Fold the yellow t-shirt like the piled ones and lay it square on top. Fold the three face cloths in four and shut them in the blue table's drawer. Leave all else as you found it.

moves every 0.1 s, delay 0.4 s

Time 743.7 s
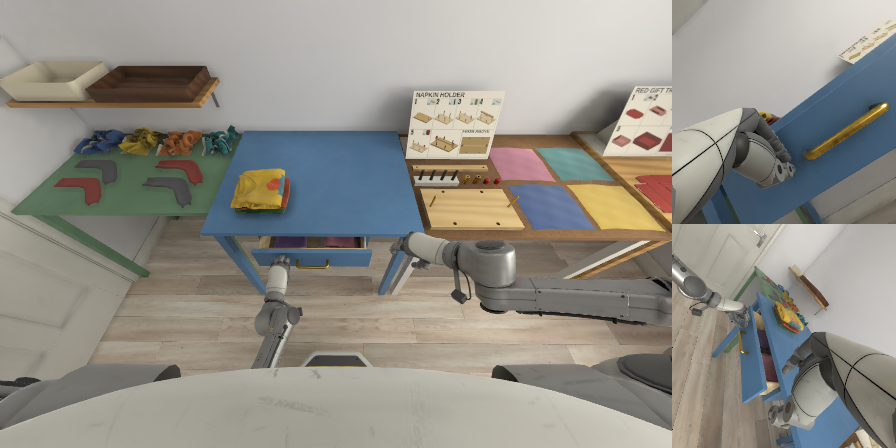C555 R549647325491596525420478555034t513516634i517585635m507547580r489543571e648573266 L453700349501565576499576435000t517459634i517440636m507453580r489457571e444645218 E500554

L499498514
L499498513
L499497511i497481503
L499497509
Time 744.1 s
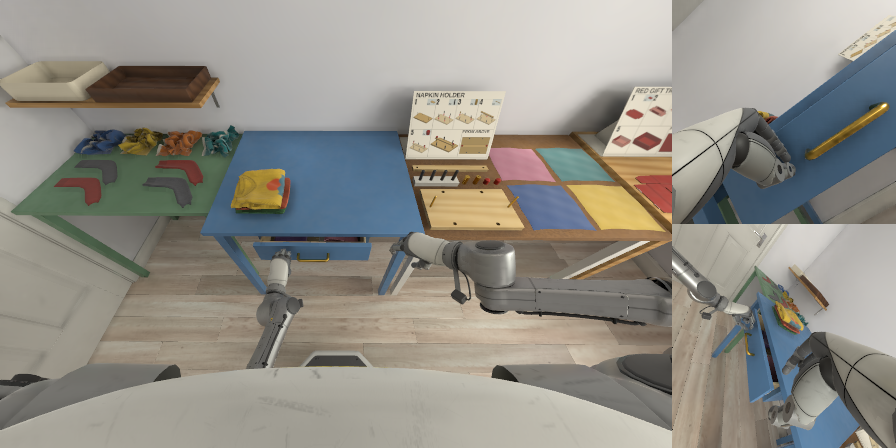C555 R549648325491596525420478555034t513516634i517585635m507547580r489543571e648573266 L453700355501565576499576435000t517459634i517439636m507453580r489457571e444646224 E500554

hold
hold
Li497482502
Li497483502
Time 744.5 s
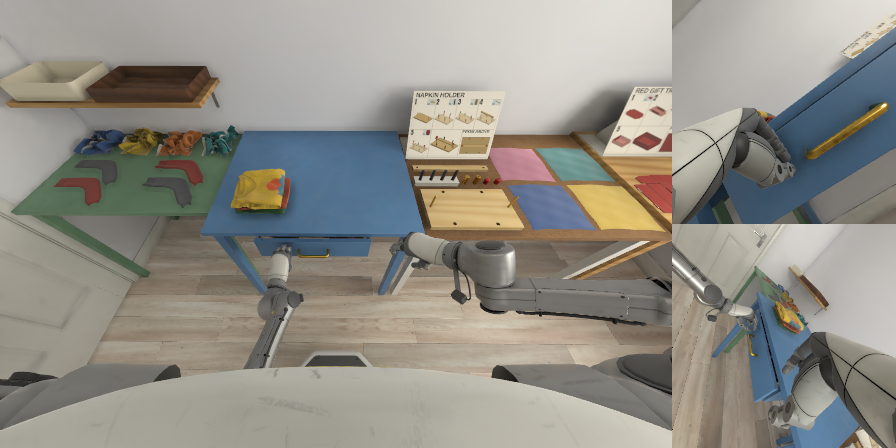C555 R549648325491596525420478555034t513516634i517585635m507547580r489543571e648573266 L453700359501565576499576435000t517459634i517439636m507453580r489457571e444646228 E500554

L499497504
L499497506i497484503
L499497507501499499500e498501507
L500497509
L499497508
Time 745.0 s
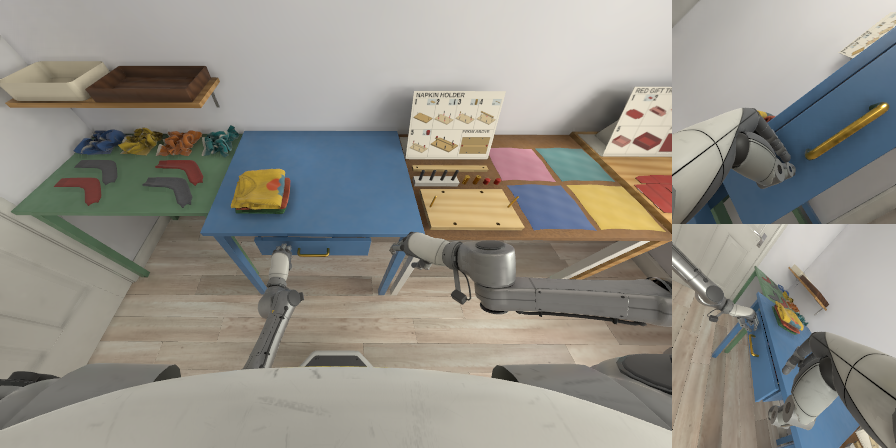C555 R549647325491596525420478555034t513516634i517585635m507547580r489543571e648573266 L453700360501565576499576435000t517459634i517438636m507453580r489457571e444646228 E500554

L499497507i497483503
L499498505i497485502e496501506
L499498505i497487502e494501506
L499497505e496500506
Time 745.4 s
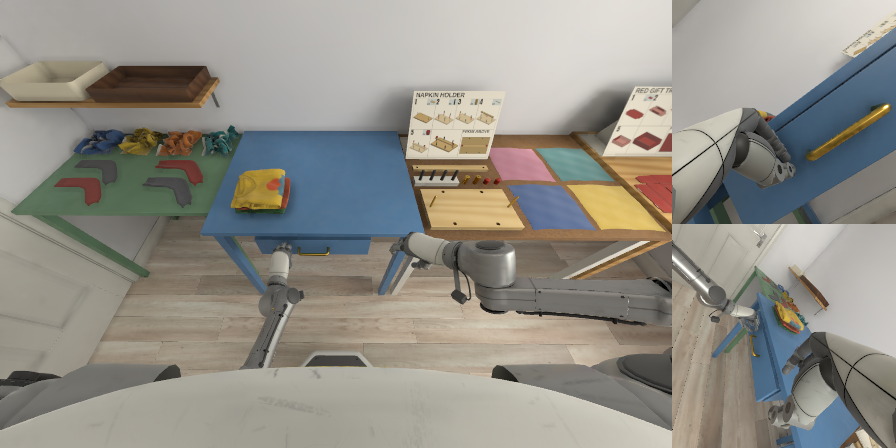C555 R549647325491596525420478555034t513516634i517585635m507547580r489543571e648573266 L453699362501564576500576436000t517459634i517439636m507453580r489457571e444647230 E500554

L499497506i498490502e499500506
L499498506i498490502
L499499506i498490502
L499500499i498489501
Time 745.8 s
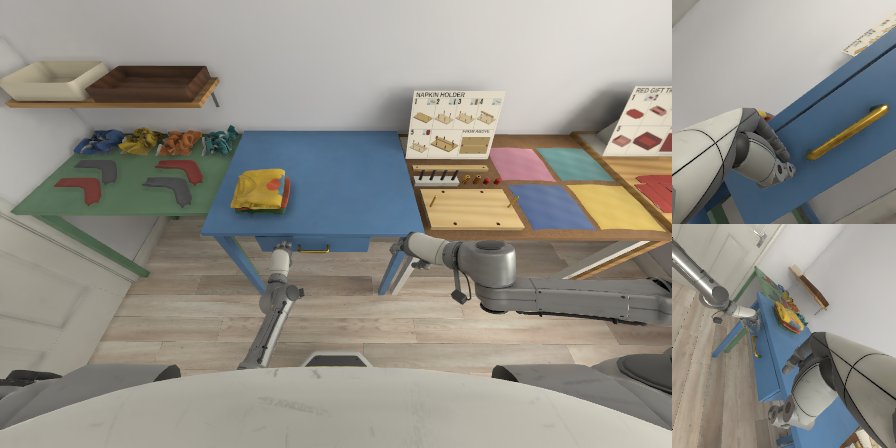C555 R549647325491596525420478555034t513516634i517585635m507547580r489543571e648573266 L453699363500564577500577436000t517459634i517435637m507453580r489457571e443647231 E500554

hold
L499499500
Li498493501
Li498494501
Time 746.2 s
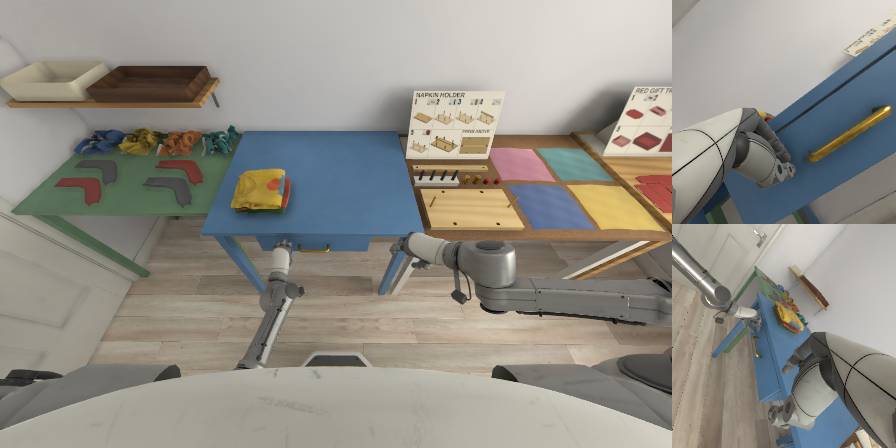C555 R549647325491596525420478555034t513516634i517585635m507547580r489543571e648573266 L453699365500564577500577436000t517459634i517439637m507453580r489457571e442647233 E500554

Li499495501
Rt500498500i500502500 L500498499t500502500i499493500
L499498493t499503500
R499499498i500502500 L499497485t500502500
R499499497t500497500i500503500 L498496481t499505500i499498499
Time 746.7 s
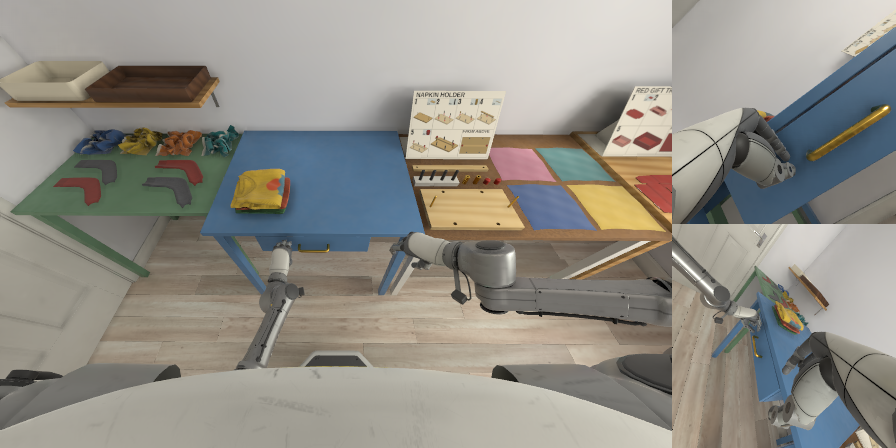C555 R549647325491596525420478555034t513516634i517585635m507547580r489543571e648573266 L453699364500564577500577436000t517459634i517436636m507453580r489457571e442647232 E500554

R499499497t500498500 L498495480t499503500i500503499
R499499497t500496500i500504500 L497494481t499506500i500501499
Rt500498500i500502500 L497493482t499503500i500501500
R499499498t500496500i500504500 L496494483t499505500i500497500
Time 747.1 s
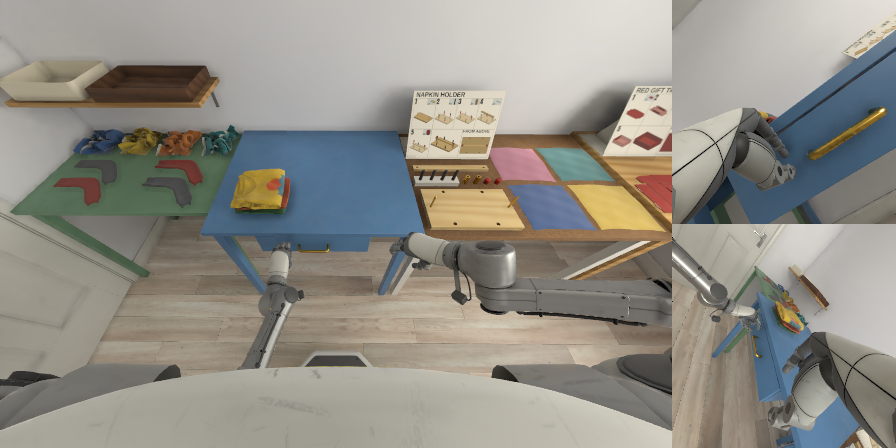C555 R549647325491596525420478555037t513514634i517587635m507547580r489543571e648573265 L453698360500564577500577436005t517462634i516429636m507453580r489457571e442647228 E500554

R499499497t500498500i500502500 L496494484500500500500t500502500i500499500
Rt500496500i500504500 L496494487t499504500i500496500
R499500497i500502500 L496494489499500500500t500501500i500499500
Rt500496500i500503500 L495493490t500504500i500496500
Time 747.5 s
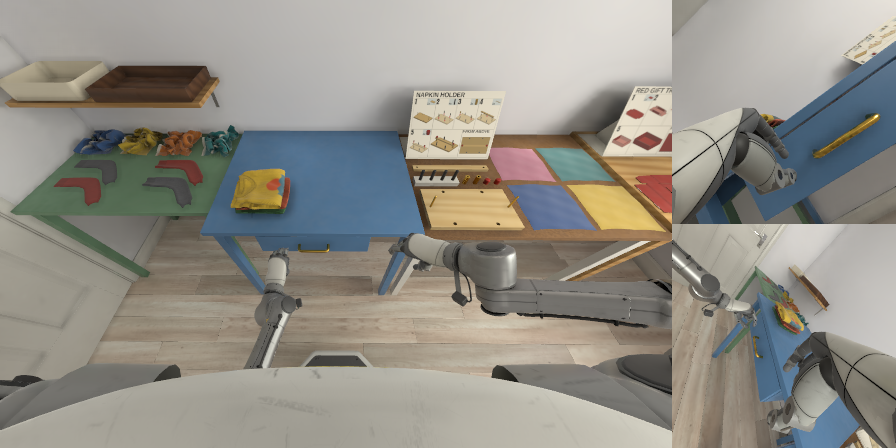C555 R549647324491596525420478555042t512511634i516591635m507547580r489543571e648573265 L452696353500564577500577436009t516467634i516431636m507453580r489457571e443646220 E500554

R499499498i500502500 L495492489499500500500t500501500i500499500
R499499497t500497500i500503500 L494492489499500500500t499504500i499496500
L494492489498500500500t500501500i500499500
R499499497t500497500i500503500 L494491489t500504500i500496500
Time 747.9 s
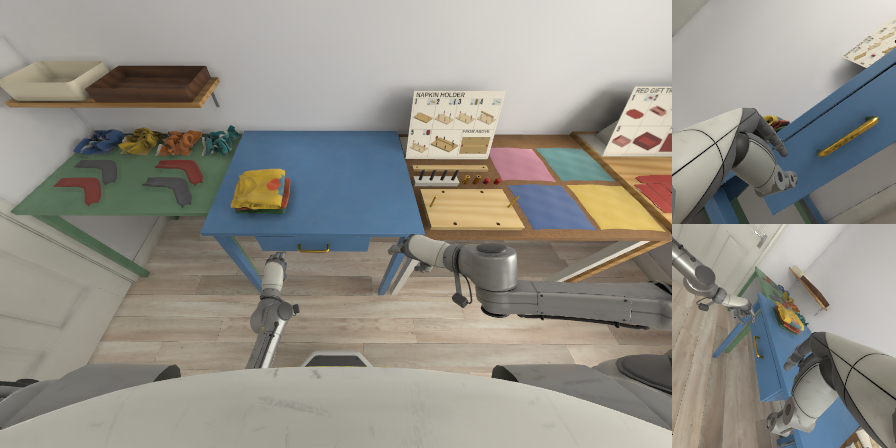C555 R549648323491596525420478555047t512507634i516594636m507547580r489543571e648573265 L450693347500565576500576435014t515470634i517428636m507453580r489457571e444644214 E500554

R500499497 L493491489499500500500t500501500i500499500
R500499497t500497500i500503500 L493491490499500500500t500504500i500496500
R499499497 L493491490t500501500i500499500
Rt500497500i500503500 L494491490499500500500t500504500i500496500
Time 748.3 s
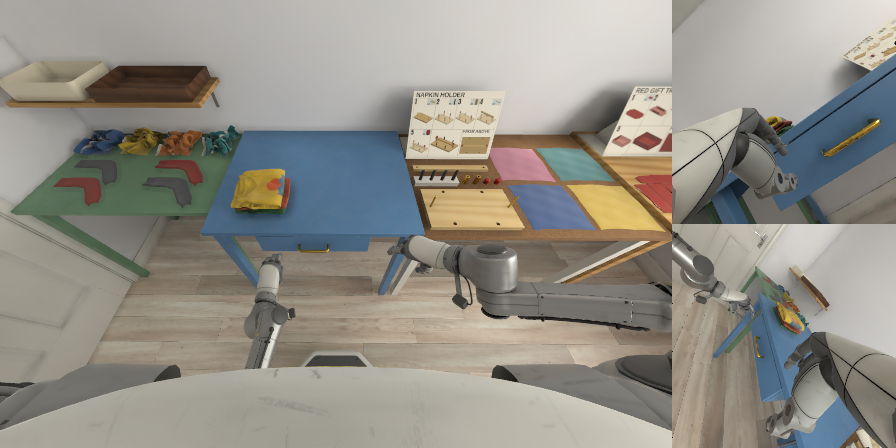C555 R549648323491596525420478555052t511505634i516597636m507547580r489543571e648573264 L448690343500567574500574433018t515473634i516426636m507453580r489457571e446643209 E500554

R498499498 L494492490t500501500i500499500
R499499498t500497500i500503500 L495492491499500500500t499504500i499496500
R499499497 L494492492499500500500t500501500i500499500
Rt500497500i500503500 L495492491499500500500t500504500i500496500
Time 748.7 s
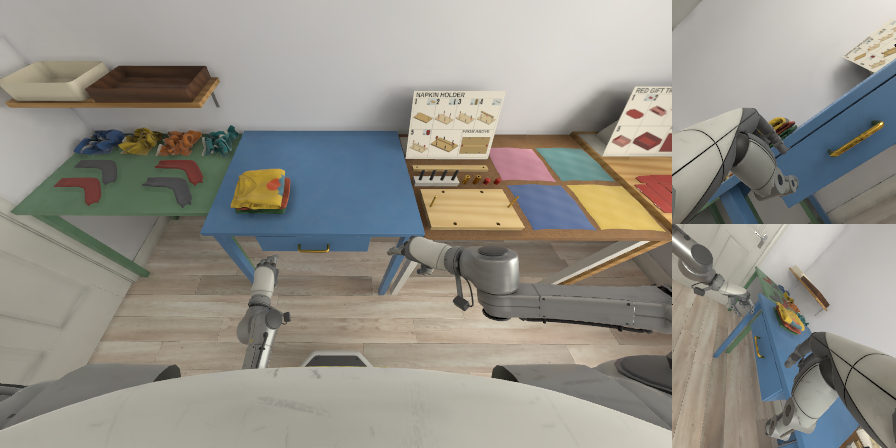C555 R549648322491596525420478555056t511502634i516600636m507547580r489543571e649573264 L446686339500568573500573432022t514476634i517423636m507453580r489457571e448641204 E500554

R499499498 L495492491499500500500t500501500i500499500
R499499498t500497500i500502500 L495492491498500499500t500504500i500496500
R499499498 L495493492t499506500i500494500
Ri500501500 L497496495t499509500i500491500
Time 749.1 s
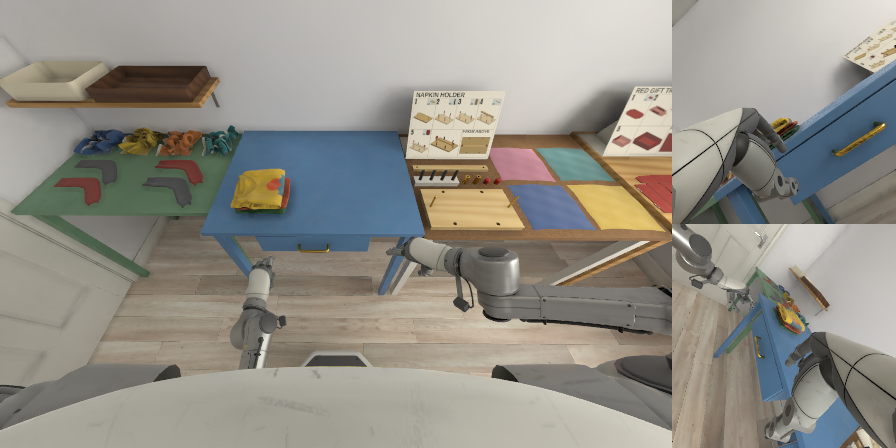C555 R549647321491596525420478555061t510499634i516604636m507547580r489543571e649573263 L443683335500569572499572431027t514479634i516420636m507453580r489457571e450639200 E500554

Lt498511500i500489500e497500499
Lt498511500i500489500
Lt499510500i500491500e497501501
L499499499500500500500
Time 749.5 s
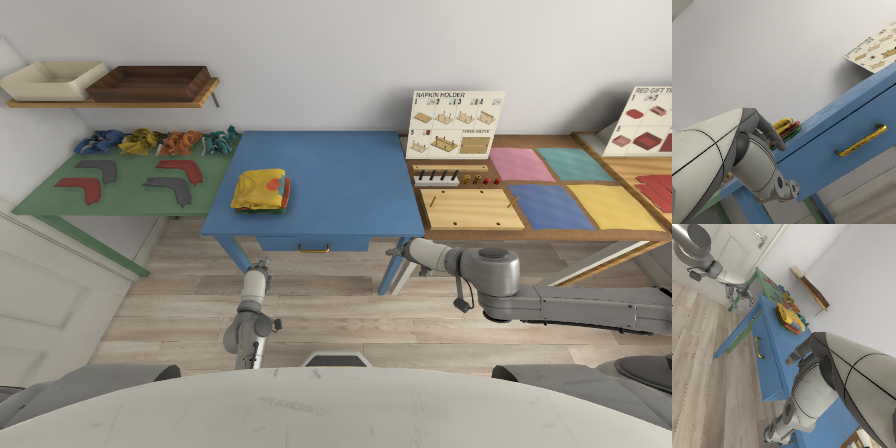C555 R549647321491596525420478555065t510495634i516606635m507547580r489543571e649573263 L442680332500571571500571429034t513484634i516414636m507453580r489457571e453638197 E500554

Rt500499500i500501500 L499498498
R499499498 L497496495499500500500t499504500i500496500
Rt500498500i500502500 L496493493t499504500i500495500e500497495
R499499498t500498500 L495492492499500500500t499505500i500494500e498497494
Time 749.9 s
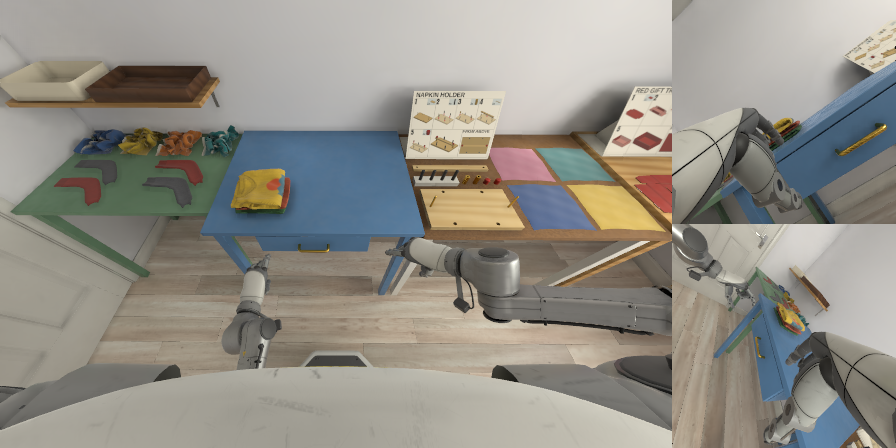C555 R549647321491596525420478555066t510495634i516607635m507547580r489543571e649573263 L442681332501571570500570429054t511497634i516401636m507453580r489457571e451638196 E500554

Rt500498500i500502500 L496493492499500500500e498497494
R499499498t500498500 L496494492499500500500t499505499i500496499e499497494
Rt499498500i500503499 L496494493499500500500i500497499e499497494
L496493493499500500500t499506499i500495499e499498494
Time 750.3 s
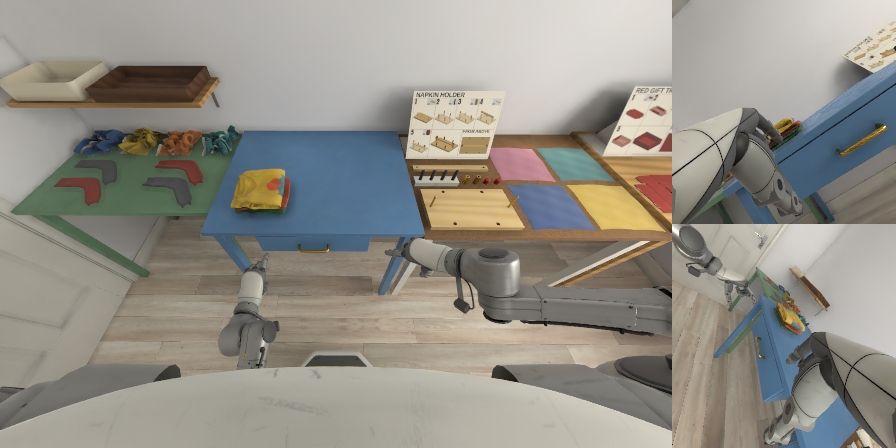C555 R549647321491596525420478555069t509494634i516609635m507547580r489543571e649573263 L441679330500572570500570428061t510502634i516396636m507453580r489457571e451637195 E500554

Rt500499500 L497494494499500500500e499498495
L498497496e499499498
Le500499500
R499500499
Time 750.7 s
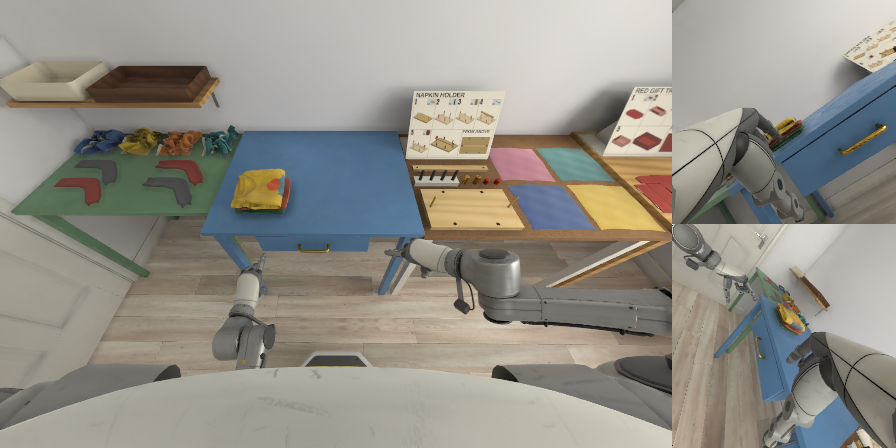C555 R549647320491596525420478555072t509491633i516611635m507547580r489543571e649573263 L439676327500573568500568427069t509507634i516391635m507453580r489457571e451636192 E500554

hold
hold
hold
hold
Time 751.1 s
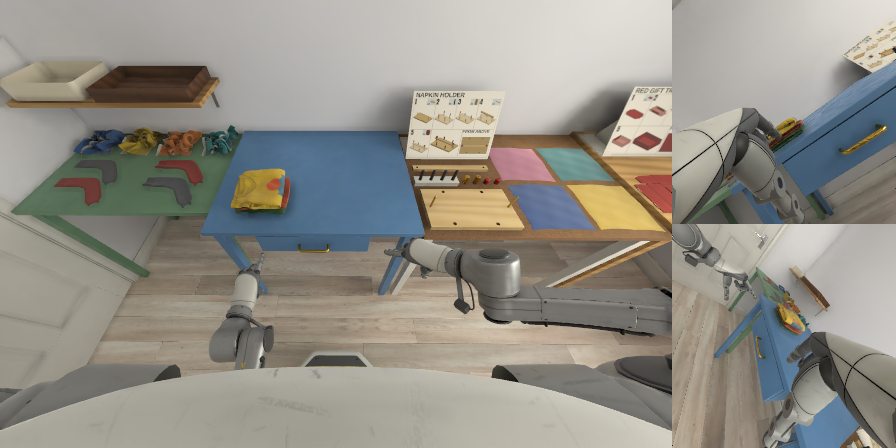C555 R549647320491596525420478555074t509490633i516612634m507547580r489543571e649573263 L439675326500574567499567426074t509510633i516388634m507453580r489457571e450635190 E500554

L499500500
hold
hold
hold
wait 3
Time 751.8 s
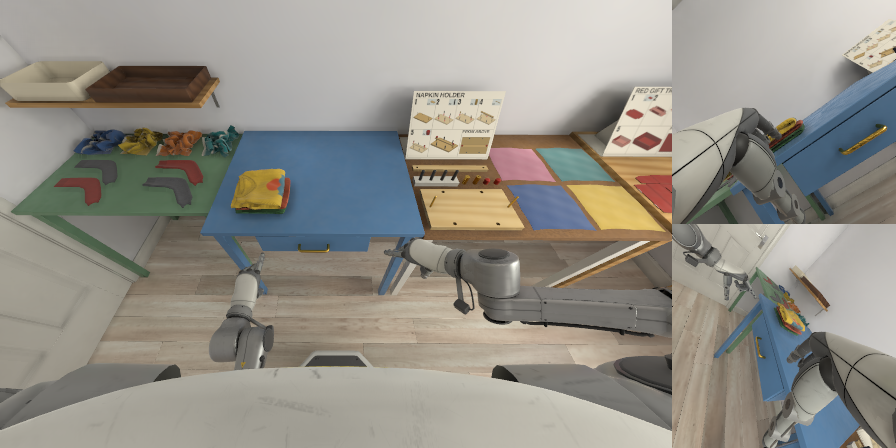C555 R549648320491596525420478555073t509490633i516612634m507547580r489543571e649574263 L439675326500574567499567426074t509510633i516388634m507453580r489457571e450635191 E500554

hold
hold
hold
hold
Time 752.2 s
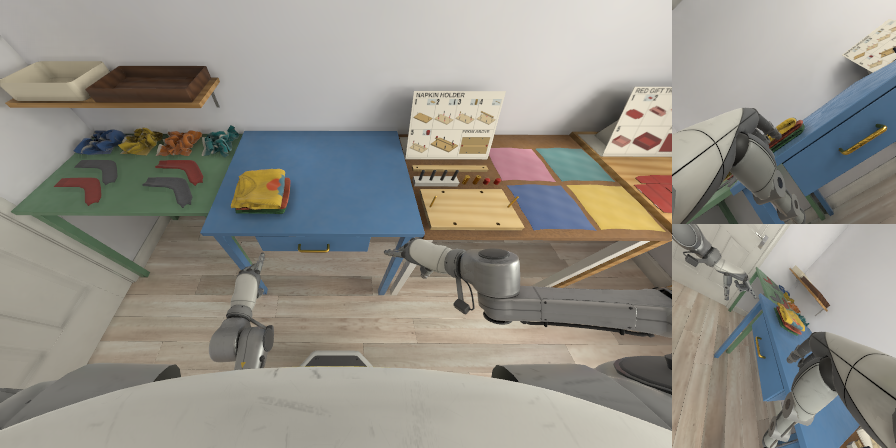C555 R549648320491596525420478555073t509490633i516612634m507547580r489543571e649574263 L439675326500574567499567426074t509510633i516388634m507453580r489457571e450635191 E500554

hold
hold
hold
hold
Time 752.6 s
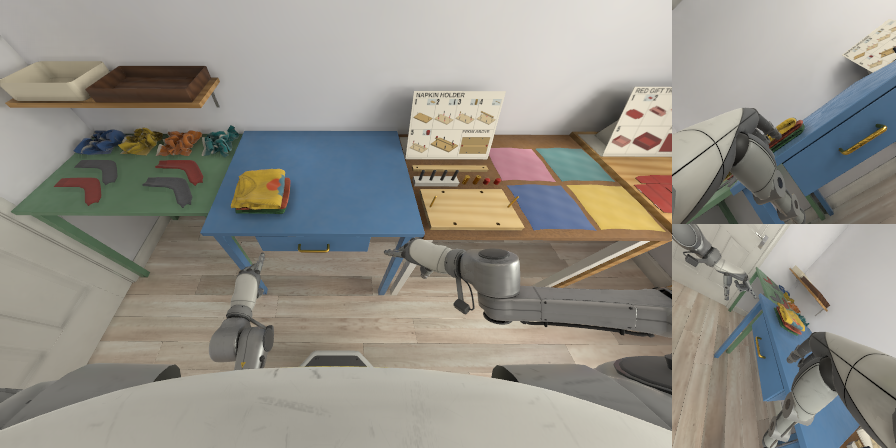C555 R549648320491596525420478555073t509490633i516612634m507547580r489543571e649574263 L439675326500574567499567426074t509510633i516388634m507453580r489457571e450635191 E500554

done
